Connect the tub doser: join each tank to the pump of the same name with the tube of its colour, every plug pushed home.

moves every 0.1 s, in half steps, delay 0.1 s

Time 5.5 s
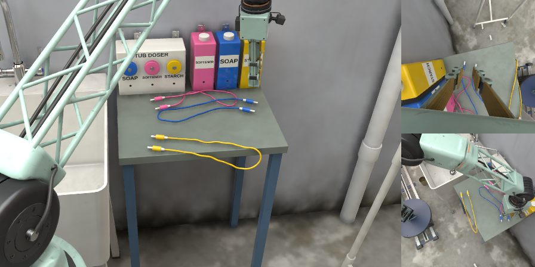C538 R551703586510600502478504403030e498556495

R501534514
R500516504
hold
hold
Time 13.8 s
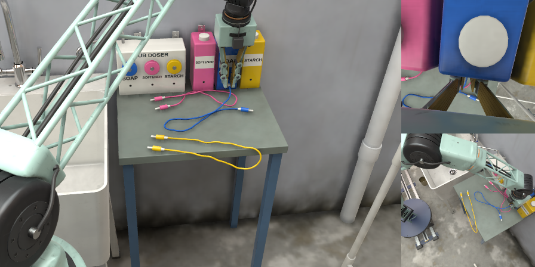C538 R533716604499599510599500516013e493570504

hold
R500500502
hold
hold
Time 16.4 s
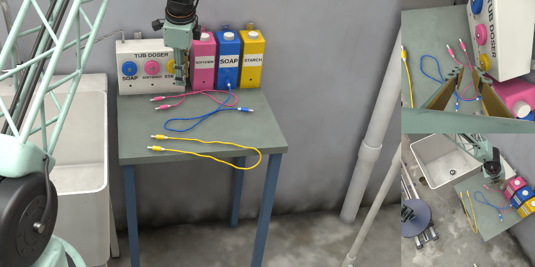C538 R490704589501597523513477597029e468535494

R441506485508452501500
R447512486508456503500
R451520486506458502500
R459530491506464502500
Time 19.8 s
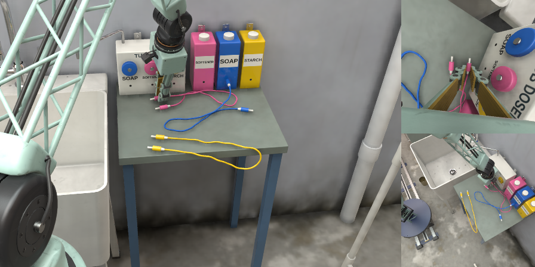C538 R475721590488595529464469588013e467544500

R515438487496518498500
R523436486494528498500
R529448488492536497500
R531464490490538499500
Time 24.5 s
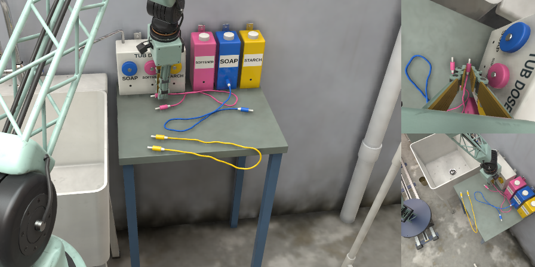C538 R476719590495598519471481594013e463544501

R535444487492540499500
R541460487492550499500
R545480490492554499500
R545492492492556499500
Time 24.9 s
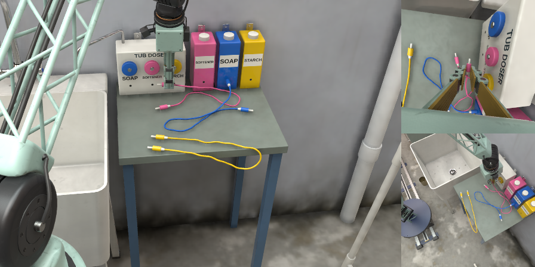C538 R484706586500599516503484599013e465536495

R545500494492556499500
R544502496492556499500
R546500500494556500500
R544502502494556502500
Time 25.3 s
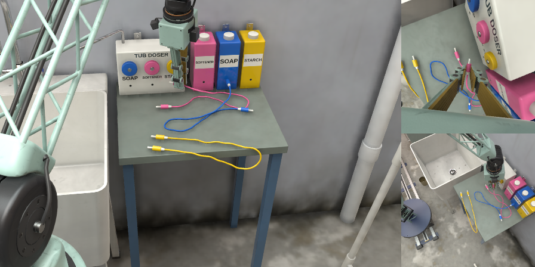C538 R493706585504599510543490590013e468539496

R542500503494556502500
R542500507496556502500
R541502509496556504500
R541508511496556504500
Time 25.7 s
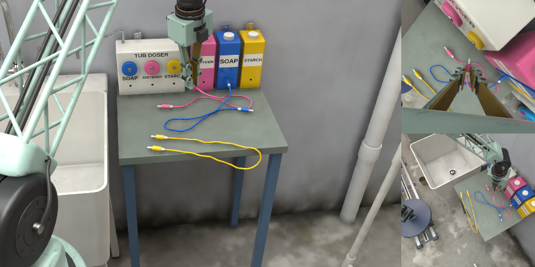C538 R501706586504600504573494568013e472543498

R539520515498554504500
R537528519498552504500
R532536521500544504500
R524540522502534502500
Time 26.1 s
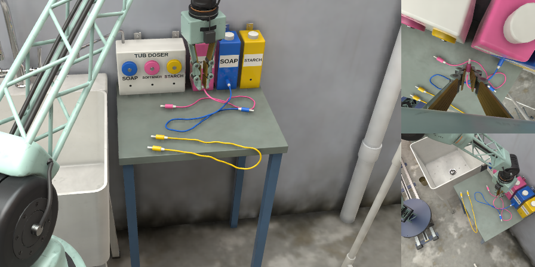C538 R510709589502600500594498533013e478552501

R512530523502522500500
R502520522502510500500
R499508518
R497504510
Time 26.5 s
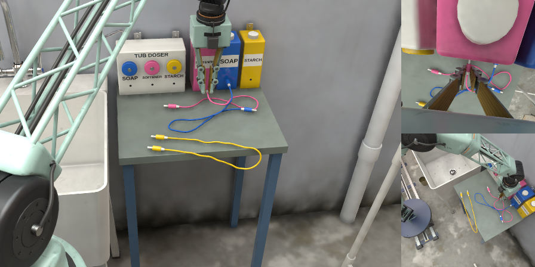C538 R513716593500600499599501516013e481561505

hold
hold
hold
hold
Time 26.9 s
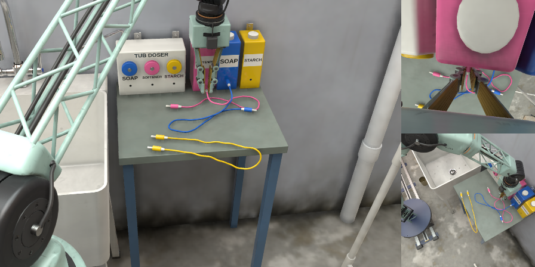C538 R513716595500600500599500516013e481562505

hold
R500500506
R499498512
R497500514
R497500514
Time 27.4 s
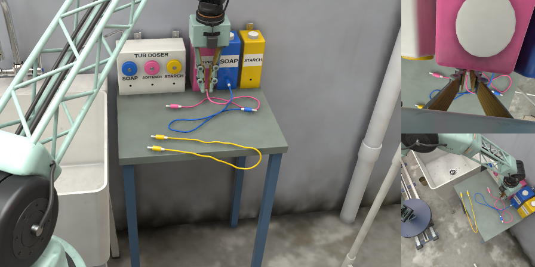C538 R513716596500600500599500516013e481563506

R497500516
R499498514
R499500510
hold
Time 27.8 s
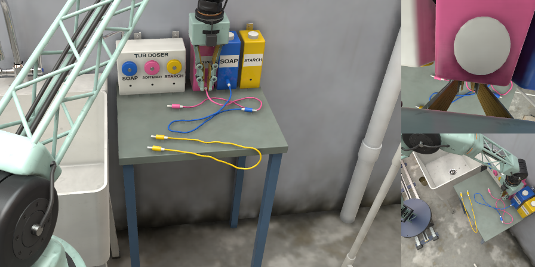C538 R512716599500600499599500516013e480565507

hold
hold
hold
R499498508
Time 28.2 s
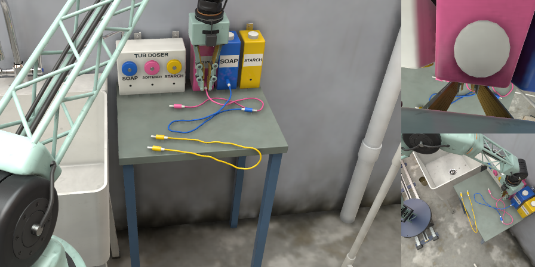C538 R512716599500600499599500516013e480565507

R499498514
R497498518
R497498518
R496500520
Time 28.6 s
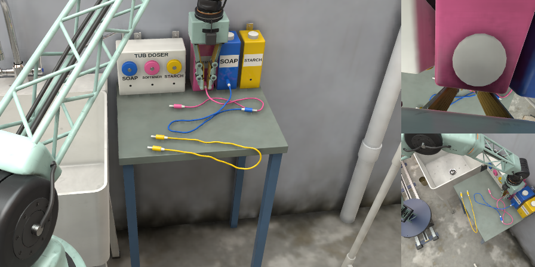C538 R512716600500600498599500516013e480567508

R498500520
hold
hold
R500500504
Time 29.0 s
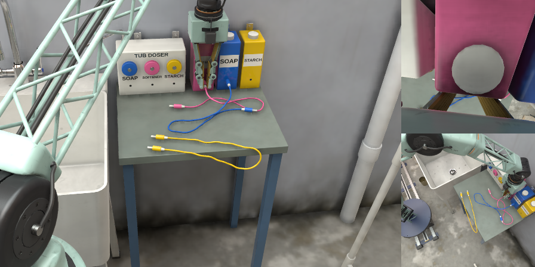C538 R512716602500600498599500516013e480569509

R502500498
hold
R500498498
hold
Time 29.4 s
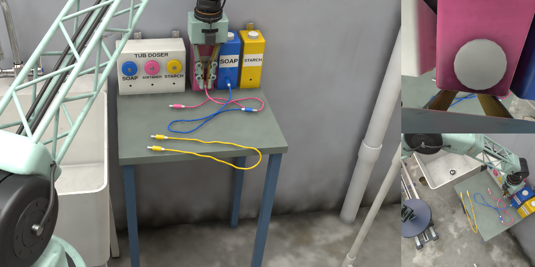C538 R512716602500600500599500516013e480567508

hold
R500498500502500500516
hold
R500498500500500500500
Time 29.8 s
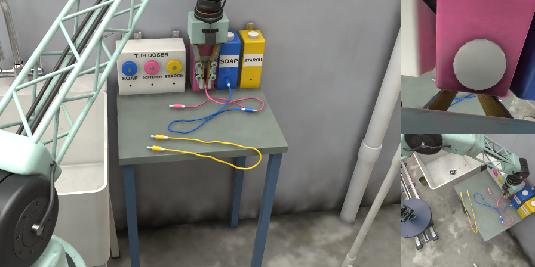C538 R512716601500600500599500516013e480567508

hold
hold
hold
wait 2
R500496500
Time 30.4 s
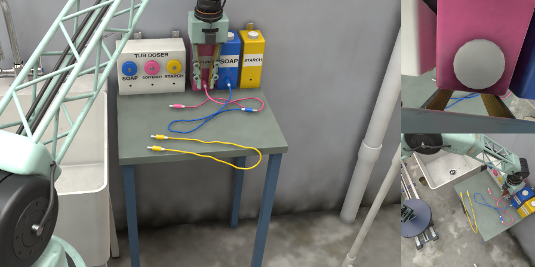C538 R512716601500600500599500516029e480567508

R500488500
R498474500500498500500
R496460498500494500500
R491454491502484500500
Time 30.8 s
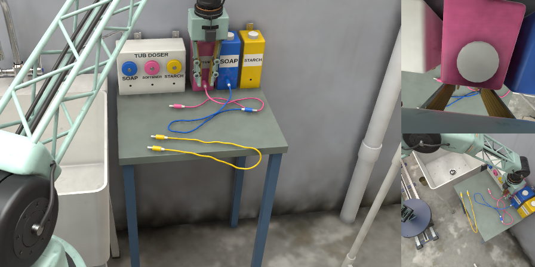C538 R511712601500600500599500517029e479565507

R485454485502472500500
R478468476502460502500
R474484474504452502500
R472496470504448504500
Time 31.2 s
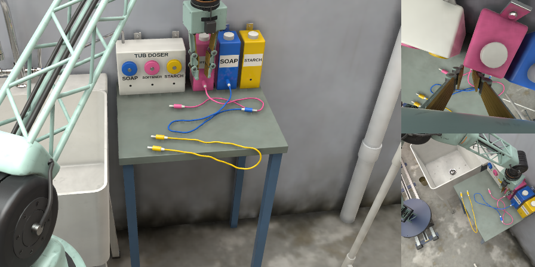C538 R507704597499600503590499544029e477553502

R470496472504446504500
R470500472502446504500
R470500470502446504500
R470500470502446506500
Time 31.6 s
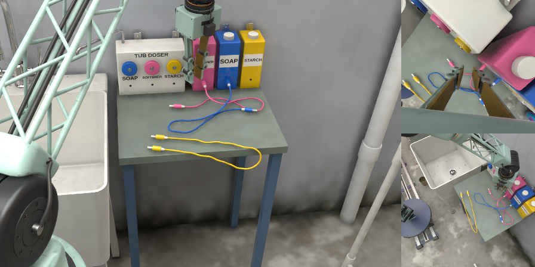C538 R500704591496600505565499576029e475546499

R470500470502446506500
R470500470501446508500
R470506470499448508500
R474518472498450506500
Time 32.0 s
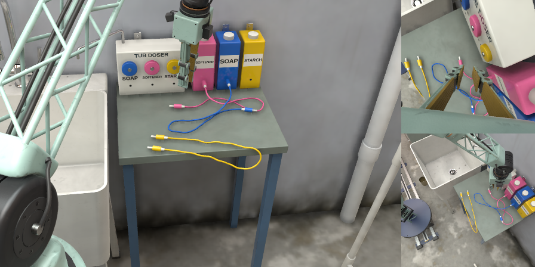C538 R495704585491599505534499594029e475543497

R474526476500456506500
R481532482500468506500
R489530487498480504500
R494522496498490502500
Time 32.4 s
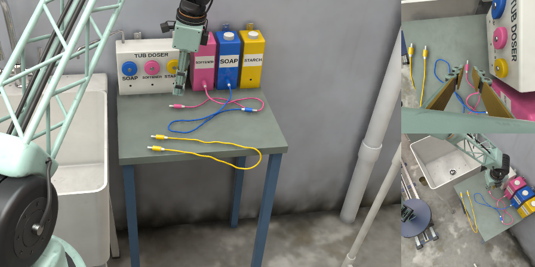C538 R490710580487599501505500600029e475545498

R498510498
hold
hold
hold
R500500500
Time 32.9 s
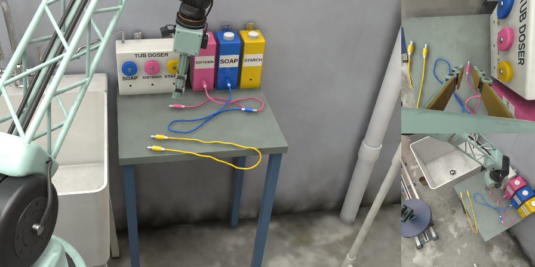C538 R490712580486599500504500600029e475546499

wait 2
R500504500
R502512500
R506528500
R512542501
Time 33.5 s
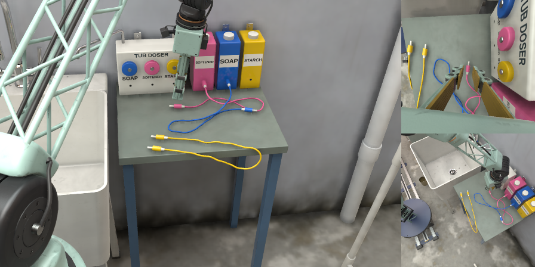C538 R490713580486599500504500600029e475547499

R514550499
R512546499
R508530499
R506516500
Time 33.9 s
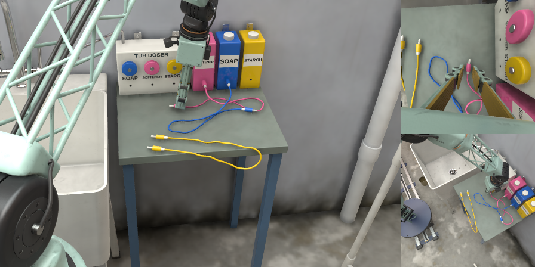C538 R492722580486599500504501600029e478554502

R504504500
hold
hold
R500502500500500500490
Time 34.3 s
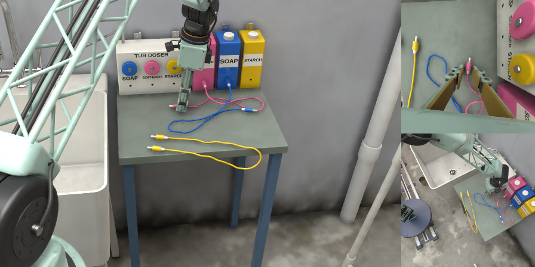C538 R493724580486599500504500600029e478555503

R500502500500500500490
R500502500500500500490
R498500500500500500481
hold
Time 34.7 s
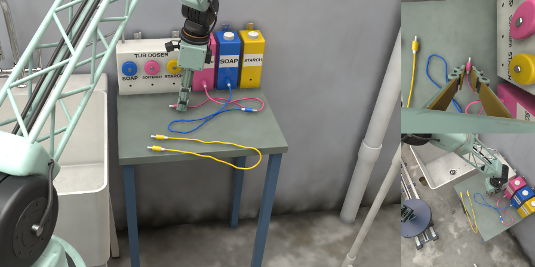C538 R493724580486599500504500600014e478555503

hold
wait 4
R500496500
R500488500
R500470500500502500500
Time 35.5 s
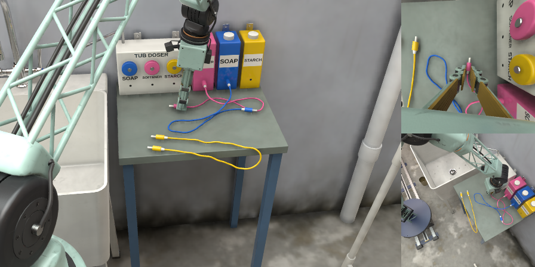C538 R493724580486599500504500600013e478555503

R496454500500506500500
R490440501500516500500
R482436503500528500500
R474444504498542502500
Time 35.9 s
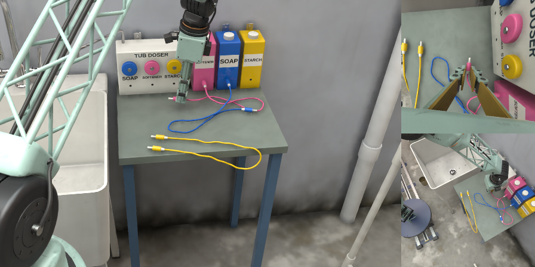C538 R492715580486599502510499600013e477548499

R468460503498552502500
R465482505498556502500
R463492505500556500500
R463500505500558500500
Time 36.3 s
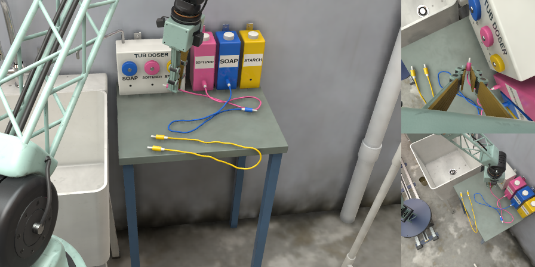C538 R486706581488599506545500589013e471539496

R463500505500558500500
R463500505500558500500
R463504505500558500500
R466516503500556500500
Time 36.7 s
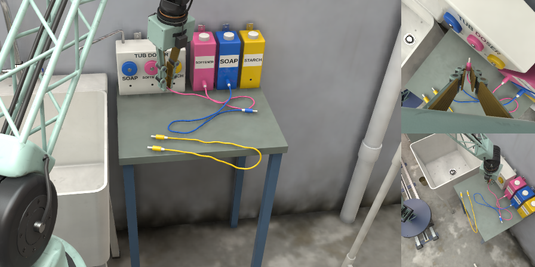C538 R477707582492599511582500558013e463536495

R466526503500554500500
R471536506500546500500
R477538510500536500500
R485530513500522500500
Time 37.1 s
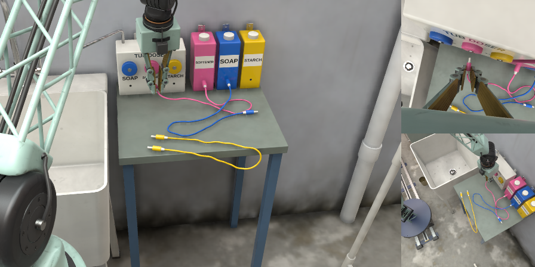C538 R471712583496599513596500527013e459537498

R491520513502512500500
R497508510502504500500
R498502506
R498500504
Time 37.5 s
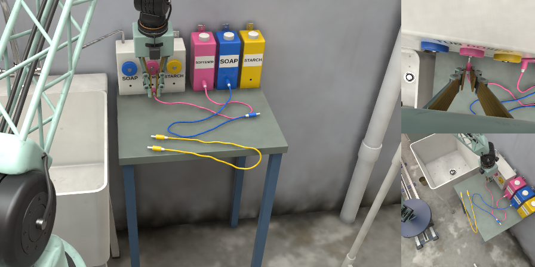C538 R469716586498599514599500516013e457541501

hold
hold
hold
R500500500500502500500
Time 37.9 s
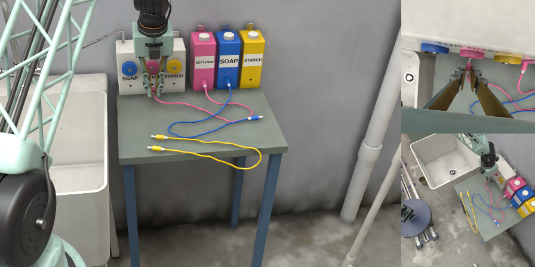C538 R468716586498599514599500516013e456542501

hold
hold
hold
hold
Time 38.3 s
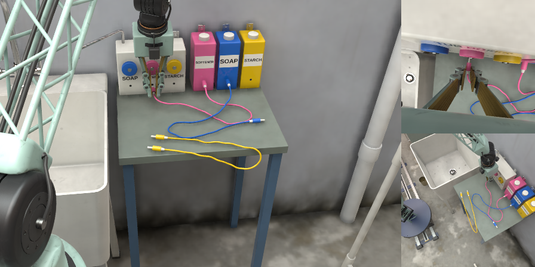C538 R469716586498599514599500516013e456542501

R500498504
R499498510
R499500514
R499500516
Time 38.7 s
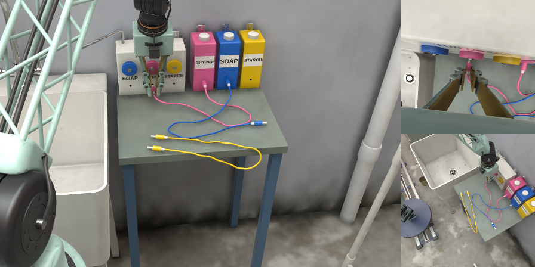C538 R468716587498599514599500516013e456542501

R497500514
R497500512
hold
hold
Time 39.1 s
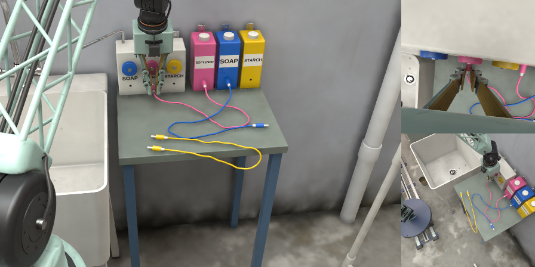C538 R468716589498599513599500515013e456543502

hold
R500500498
R503500488
R503500482
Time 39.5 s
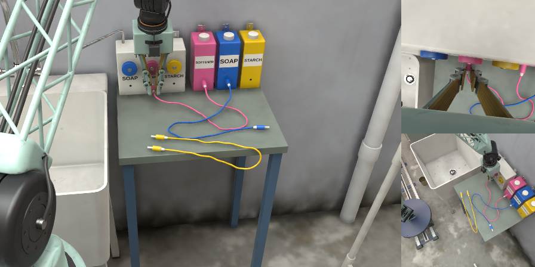C538 R468716589498599513599500516013e456543502

R503500484
hold
hold
R500500500
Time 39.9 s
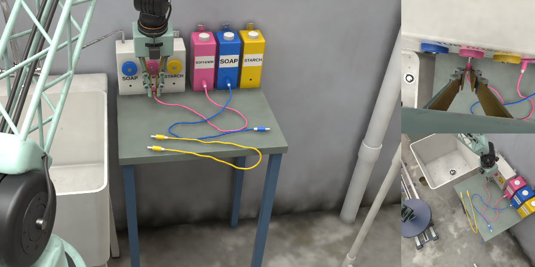C538 R469716586498599514599500516013e457541501

hold
hold
hold
R498500504
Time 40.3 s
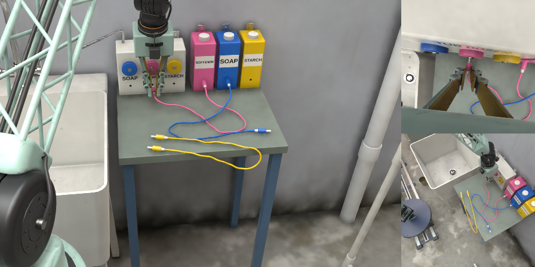C538 R469716586498599514599500516013e457541501

R497500510
R497500514
R497500514
R497500514
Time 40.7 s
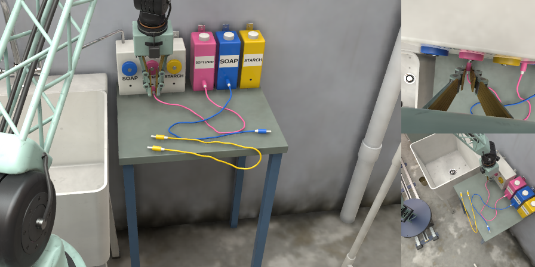C538 R468716588498599514599500516013e456543502

R497500512
R499500508
hold
hold
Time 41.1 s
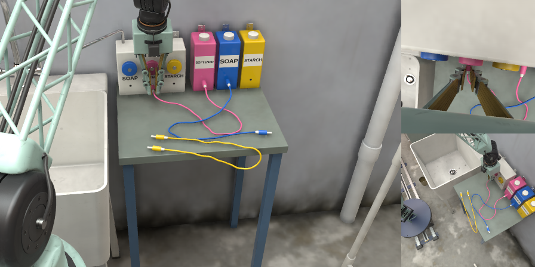C538 R468716590498599513599500516013e456544502

hold
R500498506
R499498512
R497498518
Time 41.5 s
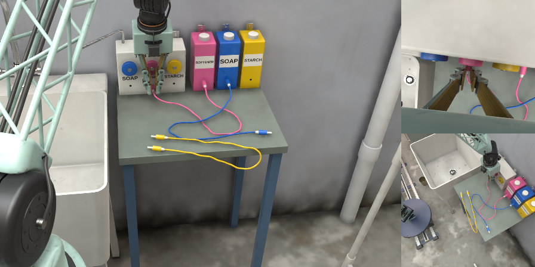C538 R468716590498599513599500516013e456544502

R496500520
R499500518
R499500518
R499500514
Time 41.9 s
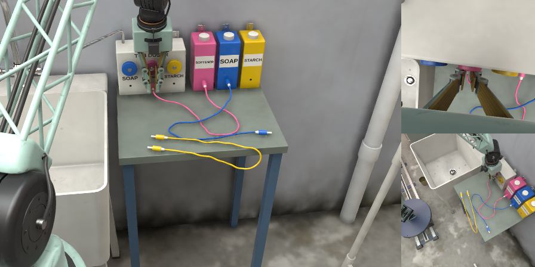C538 R467716593498599513599500516013e455545503

R499500510
R502500504
R502498498
R502498496
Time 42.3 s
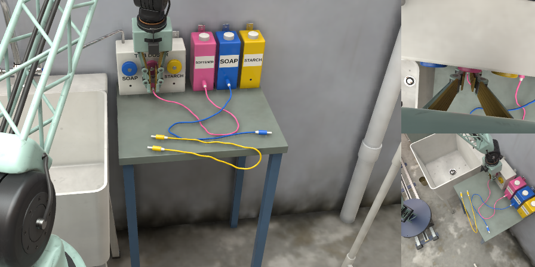C538 R467716593498599513599500516013e455545503

hold
hold
R500500500
hold
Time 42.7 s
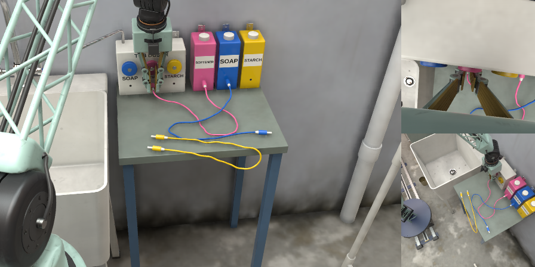C538 R467716593498599514599500516013e455545503

hold
hold
R502500498500500500516
R502498498
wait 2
